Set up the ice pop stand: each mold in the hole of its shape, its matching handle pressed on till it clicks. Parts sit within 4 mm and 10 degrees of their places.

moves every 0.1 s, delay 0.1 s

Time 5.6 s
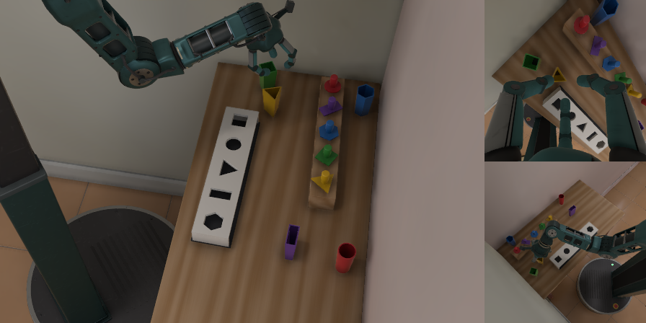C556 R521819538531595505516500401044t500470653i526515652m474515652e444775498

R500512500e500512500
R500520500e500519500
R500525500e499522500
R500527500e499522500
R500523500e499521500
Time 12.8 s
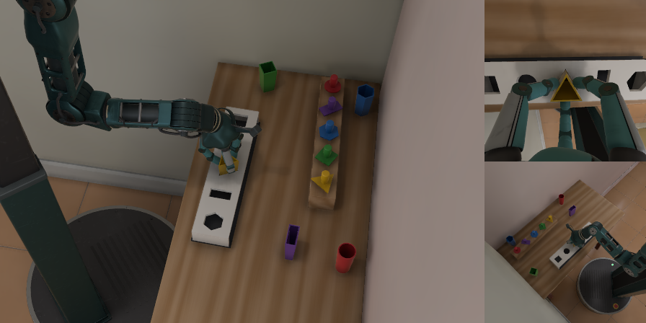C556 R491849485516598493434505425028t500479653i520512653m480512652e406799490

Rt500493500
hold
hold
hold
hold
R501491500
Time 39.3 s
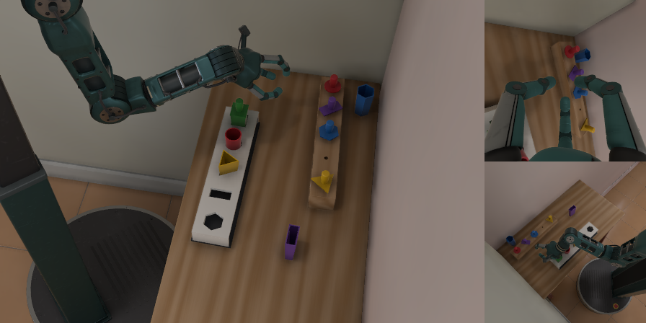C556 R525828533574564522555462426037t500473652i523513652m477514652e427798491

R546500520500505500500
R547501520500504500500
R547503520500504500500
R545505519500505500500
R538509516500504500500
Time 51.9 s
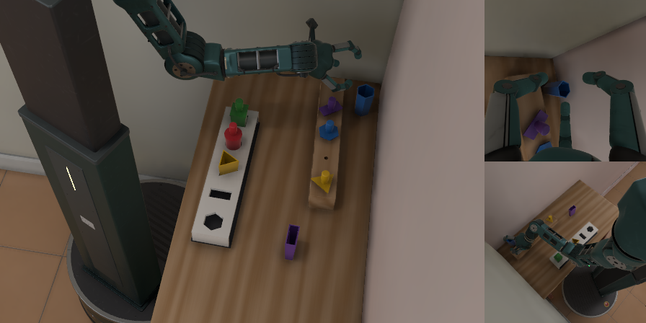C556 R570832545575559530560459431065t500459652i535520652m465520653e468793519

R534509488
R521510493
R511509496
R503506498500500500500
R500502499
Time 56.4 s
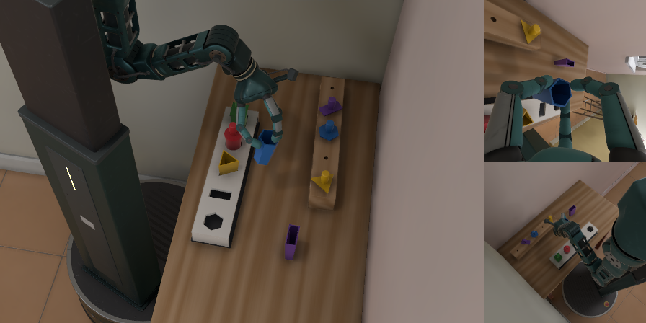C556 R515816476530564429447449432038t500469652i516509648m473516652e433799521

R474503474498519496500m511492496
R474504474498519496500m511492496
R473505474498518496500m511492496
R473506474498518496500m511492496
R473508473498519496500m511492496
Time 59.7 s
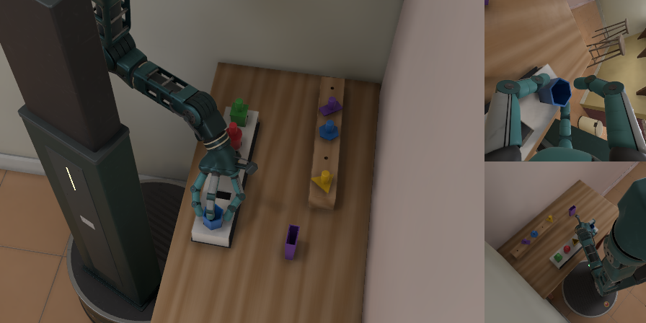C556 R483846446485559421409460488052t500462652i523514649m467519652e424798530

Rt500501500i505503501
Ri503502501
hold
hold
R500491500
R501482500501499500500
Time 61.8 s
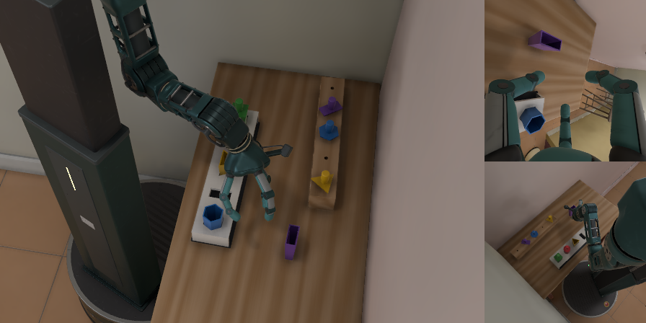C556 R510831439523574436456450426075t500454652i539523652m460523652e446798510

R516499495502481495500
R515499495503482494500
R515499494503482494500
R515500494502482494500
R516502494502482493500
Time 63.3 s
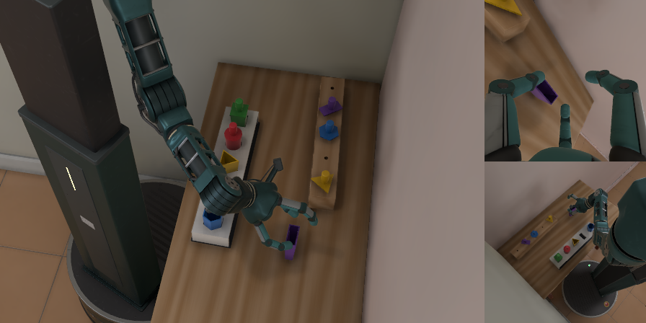C556 R531837433575564484513462408075t500454652i539523652m460523652e457788484

R500501500
R500507500
R500514500
R500517500
R500518500t500502500i498499500m502499500
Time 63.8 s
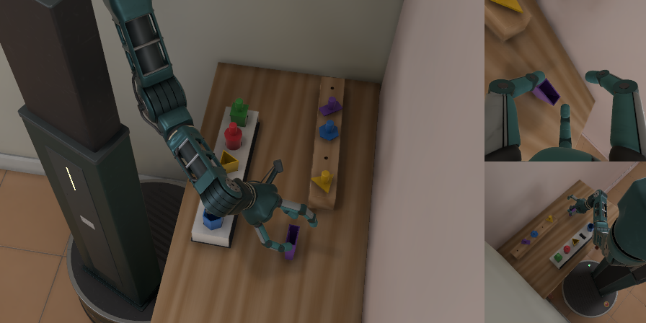C556 R531840433575564484513462408075t500454652i539523652m460523652e458788484

R499516500t500508500i493496500m507496500
R500512500t500512500i490494500m510494500
R500506500t500508500i494496500m506496500
Ri495497499m505497499
Rt500505498i493496497m509495497
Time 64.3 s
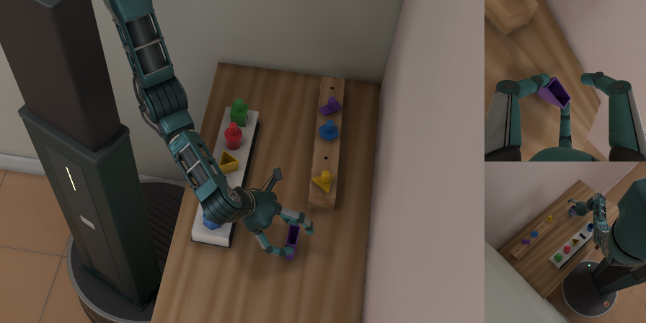C556 R531847433575564484513462408058t500463652i532518652m467519653e458787482

Rt500509497i489494496m513493496
R500499500
R500491500500501500500t500511498i493496499m513492497
R498482501500502500500i497498500
R493475506499507500500
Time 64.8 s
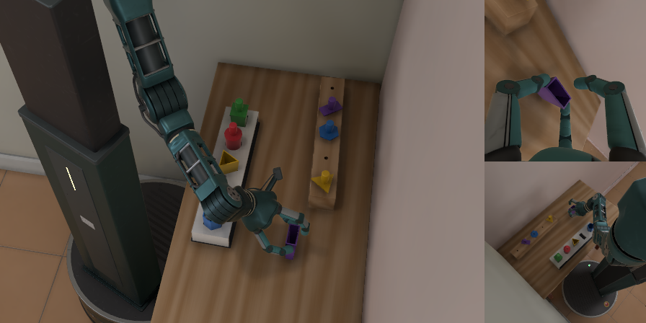C556 R531846433574565483512462408048t500463652i521512649m468518652e458787483

R487473510499512500500m513492496
R483477514500516499500
R482482515500518499500
R482488515500519500500
R483491514500518500500
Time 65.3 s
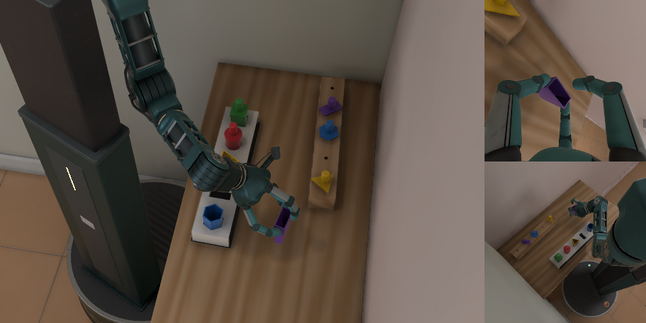C556 R524834438569564467491462408047t500464652i519511649m468518652e450795498

R483494514500518499500
R483495514500519499500
R483496514500519500500
R483496513500519500500
R484497513500519500500
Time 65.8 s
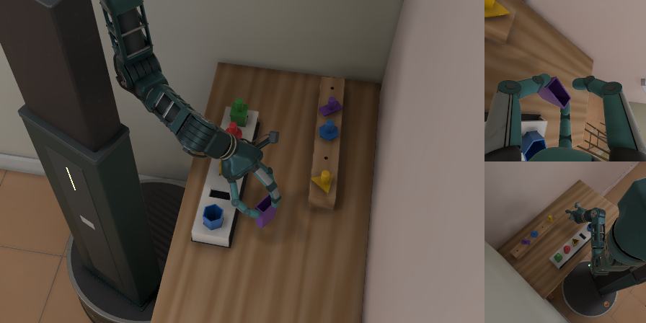C556 R515830445554565446461462416047t500464652i519511649m468518652e440799515

R484497513500518500500
R484498513500518500500
R483498513499519500500
R483498513499519500500
R483498513500519500500
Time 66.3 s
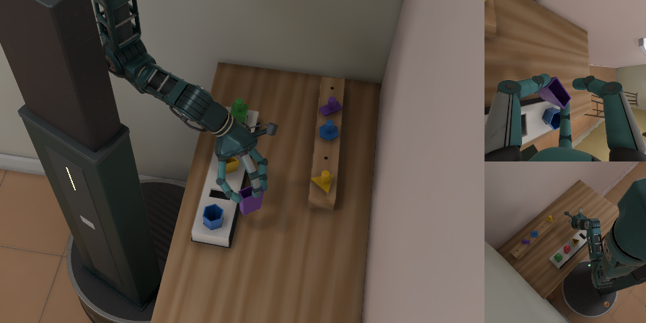C556 R505829451532564431435461434047t500464652i519511649m468518652e431799526

R484498513500519500500
R484498513500518500500
R483499513500518499500
R482500514500519500500
R483501514500519500500
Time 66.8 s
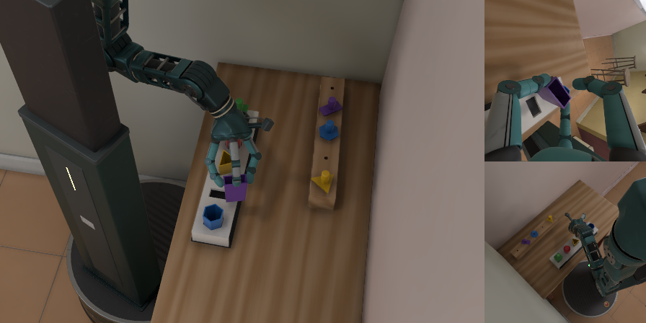C556 R496828458507564424417462460047t500464652i519511649m468518652e422797529

R483502513500518500500
R486505510500515500500
R490506507500510500500
R495505503500505500500
hold
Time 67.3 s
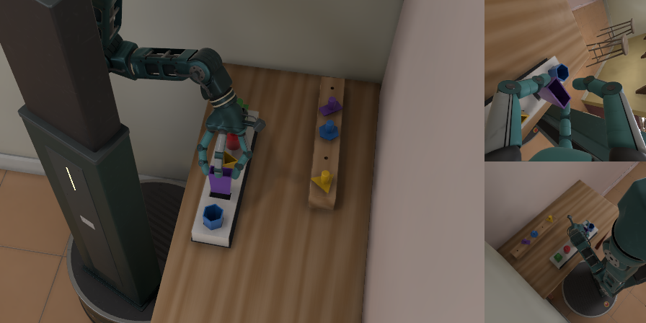C556 R488830464486564424409462485047t500464652i519511649m468518652e418797527

hold
hold
R501507501
R501515501
R500520501
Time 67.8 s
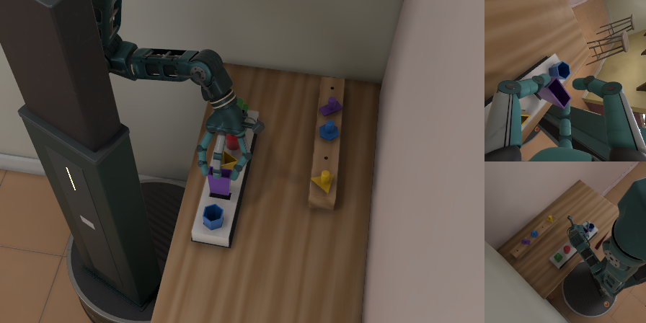C556 R487832464485564425409462486047t500464652i519511649m468518652e418797527

R500522501500500499500
R500522501
R499520500
R500516500
R500511500t500508498m510494497
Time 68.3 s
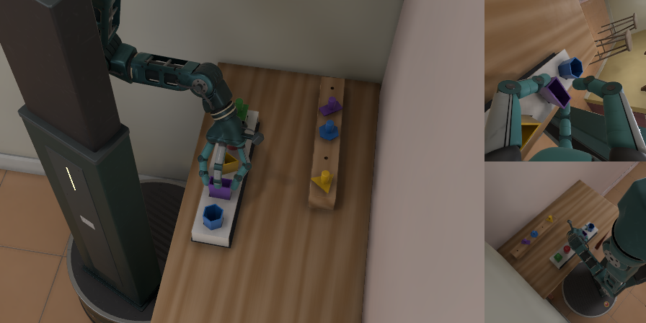C556 R487843464485564425409462486047t500464652i519511649m468518652e417796527

R500506500t500503499m503498499
Rt500499500m499500500
Rt500499500i501501500
Rt500498500i502501500m499501500
Rt500498500i503502500m498501500
Rt500495500i508505501m495503500
Rt500494500i513508503m494503500
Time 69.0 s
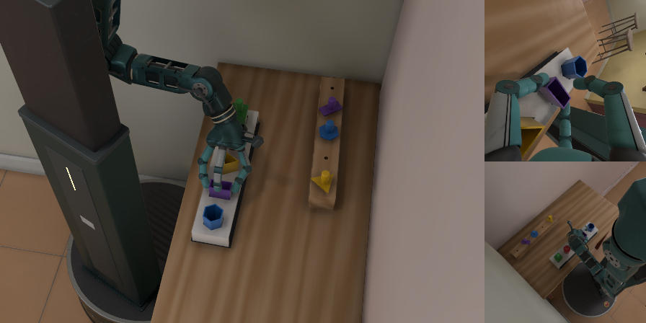C556 R487845464485564425408462486052t500461653i521512649m466520653e417797527

Rt500496500i513508503m497502500
Rt500499500i510506502
Rm501500500
hold
hold
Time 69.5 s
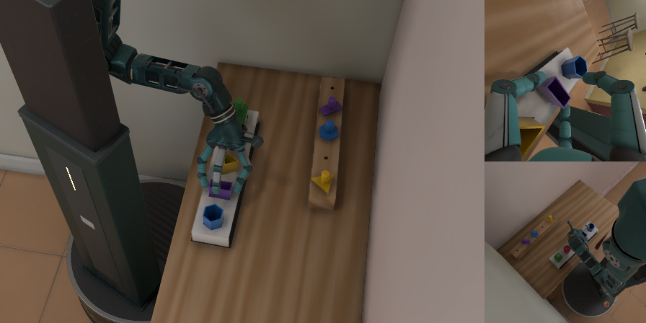C556 R487845464485564425408462486070t500456653i536521652m462522653e417797527

R500492500
R501482500
R503471501500499500500
R508464501500497500500t500503500i498499501m503499500
R520467502500492500500t500509500i493496501m507496500
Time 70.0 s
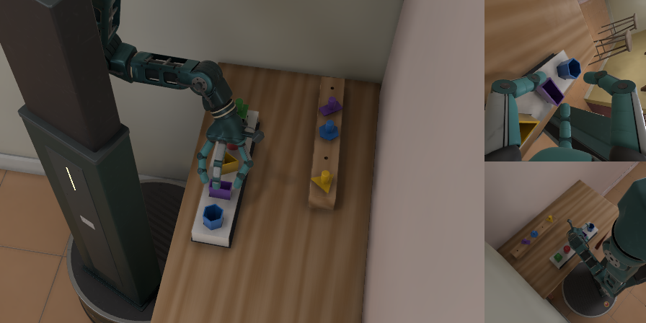C556 R488838465486564425409462485070t500456653i537521652m462522653e417797527

R532475504500487500500t500512500i490494500m511494500
R539487505500484501500t500512500i489494500m511494500
R541497505500482501500t500502499i498499499m502499499
R541502505500482500500t500505498i493496498m506496498
R540503505500482500500t500504500i497498500m504498500
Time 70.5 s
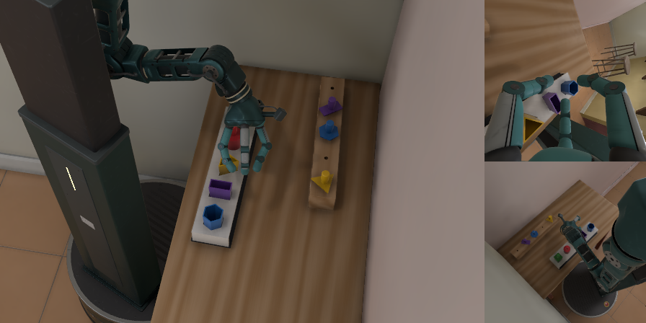C556 R504828467503564423415461464045t500469652i527515652m473516652e426798524

R540503505500481500500t500503500i496498500m504498500
R540502504501481500500t500505499i493496498m507496498
R541502504501482500500t500499500i500500501m500500501
R541502504500482500500t500503500i497498499m504498499
R541503505500482499500t500499501i503502501m498501501
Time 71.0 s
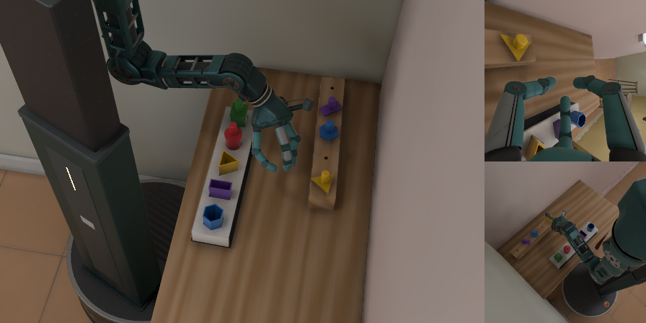C556 R527829469528564429431461438032t500474651i520512651m479512651e437799520

R540503505501482499500i502501501
R537506504501483500500
R533508503500485500500
R522510502500490500500
R511509502500495500500
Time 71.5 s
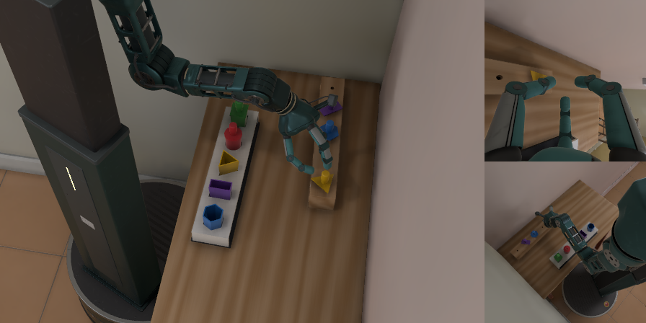C556 R547832471548564440453462421036t500473652i523513653m477513652e450798515

R503506501
hold
hold
R500500500
R500501500
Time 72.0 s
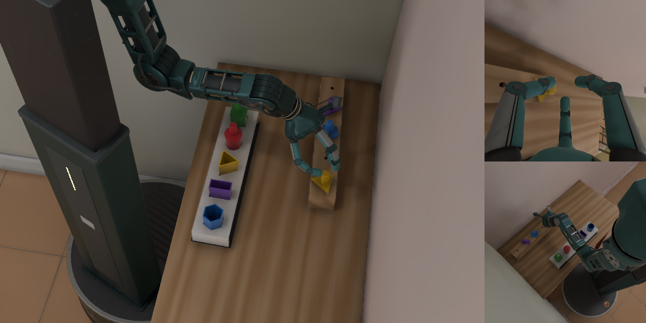C556 R550834472551564443457461419036t500473652i523513653m477513652e452797514

R500506500
R500512500
R500515500
R500516500t500502501i497498500m501499501
R500514500t500507501i492496500m506496501
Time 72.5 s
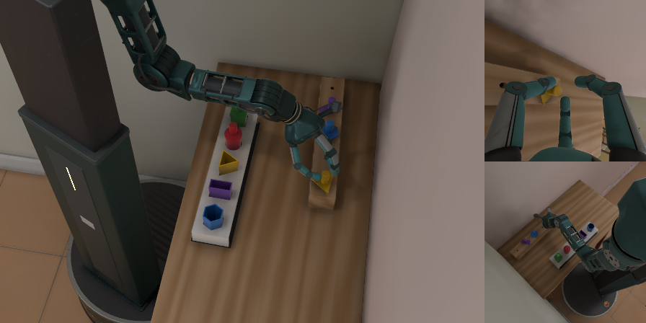C556 R551839472551564442456461419036t500473652i523513653m477513652e452797514

R500511500t500512500i489494500m510494500
R499506500t500503499i497498499m503498499
Rt500506497i492495496m508495496
Rt500509496i489494494m512493494
Rt500512495i487493493m513492493
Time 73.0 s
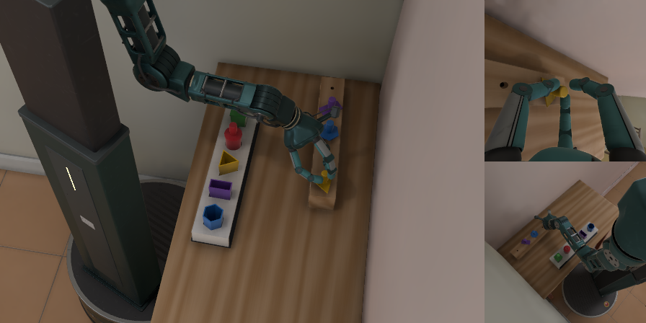C556 R550843472551564443456462419018t500481652i513507651m484509652e452797514

R501499500
R501492500i494497497
R500482500t500507497i499499499m508495496
R500473500
R499467500
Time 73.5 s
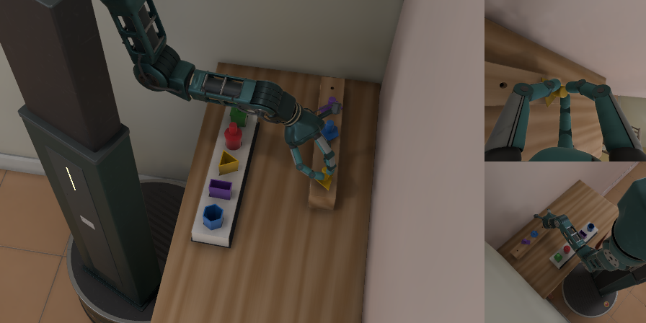C556 R550839472551564443457462419014t500482652i509505649m484509652e452797514

R499462500
R496461501500502500500
R485461504500507500500
R474463506500512500500t500509496i496497498m510493495
R466472508500516500500t500510496i494496497m511492494
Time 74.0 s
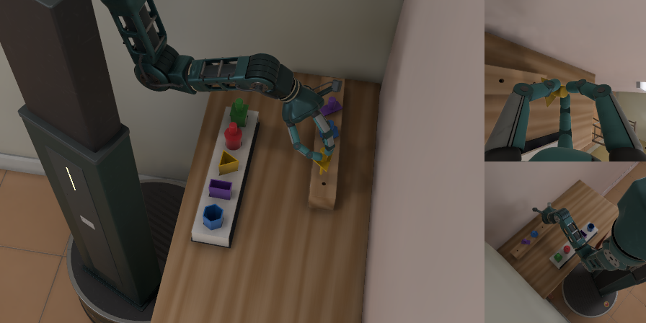C556 R546819473547564440452462421014t500482652i509505649m484509652e452797514

R462483509500518500500m512492494
R461493509500519500500m512492494
R462498509500519500500m512492494
R462501509500519500500t500510495m512492494
R462502508500519500500t500507497i499499499m507494496
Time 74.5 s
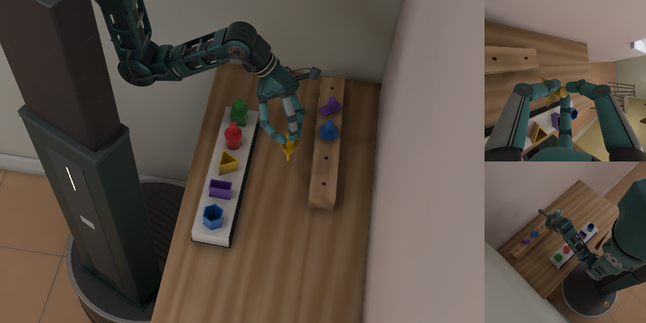C556 R526812477526565428429462441013t500482652i508505649m484509652e442799519

R462503508499519501500i499499499m507494496
R462504508499518501500i499499499m507494496
R461505509500518500500i498498499m507493496
R461506509500519500500i498498499m507493496
R464507508500518500500i498498499m507493496
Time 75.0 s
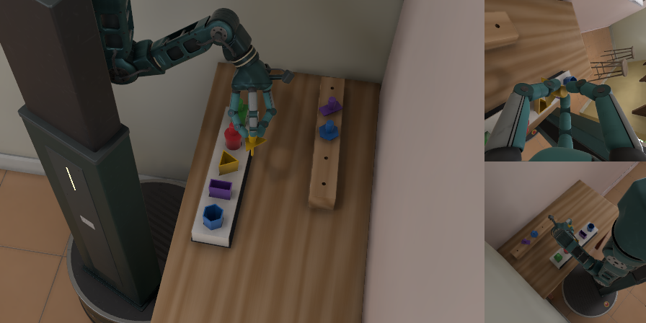C556 R504814482500564423413462468014t500482652i509505649m484509652e430799521

R468508506500515500500m507493496
R477509504500511500500i498498498m507493496
R487509503500506500500i498498498m507493496
R494506502500503501500m507493496
Ri498498499m507493496
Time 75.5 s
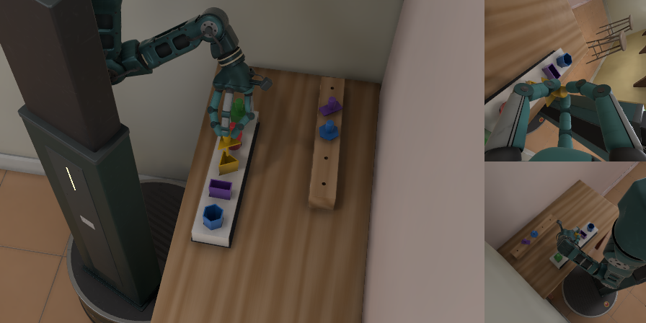C556 R491819484485564425409462486014t500482652i509505649m484509652e423798519

R501500500i498498499m507493496
Ri498498499m507493496
R500501500501500500500i498498499m507493496
R500508500502501499500i498498499m507493496
R500517499502501499500i498498499m507493496
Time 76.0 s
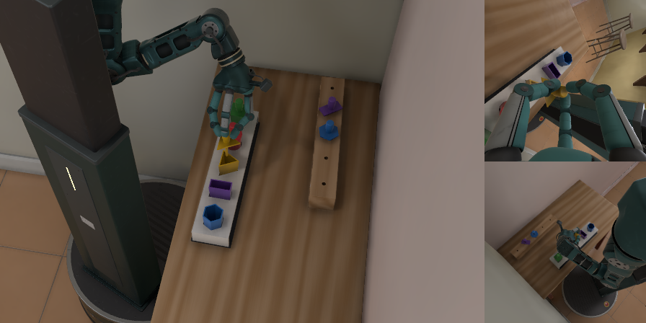C556 R491819484484565426409462486014t500482652i509505649m484509652e423798519

R500527499502501499500i498498499m507493496
R500532499i498498499m507493496
R500529500501500500500i498498499m507493496
R500522500t500508497i496497498m508492496
R500516500t500507497i498498498m507492496
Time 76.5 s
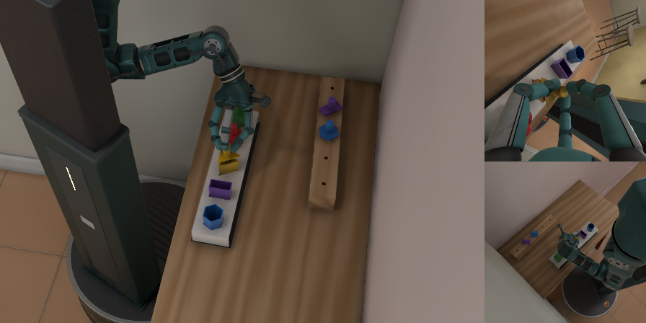C556 R491833484483567427408463487014t500482652i509505649m484509652e420797519

R500513500i498498499m507492496
R500511501i498498499m507492496
R499511501i498498499m507492496
R499514501t500508497i496497498m508492496
R499516501t500508496i493496496m511493494
